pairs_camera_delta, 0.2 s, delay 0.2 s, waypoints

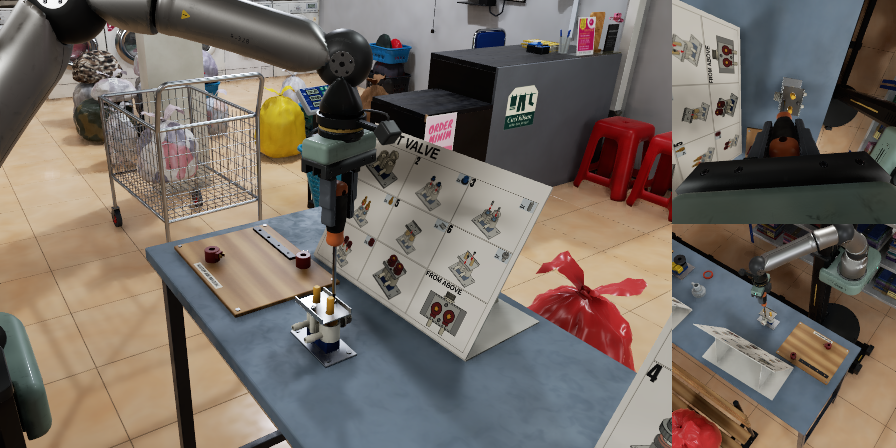R 3 -16 878, -3 90 43, -66 30 -69, 32. Base. Camera 582, 3 -90 -43

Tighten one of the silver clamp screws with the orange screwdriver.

position x=-2 y=+2 z=+1 rotation rx=-0.8 ry=+23.6 rz=+11.1 grip=-5 | base forward=+0 left=+0 turn_left=+0.0
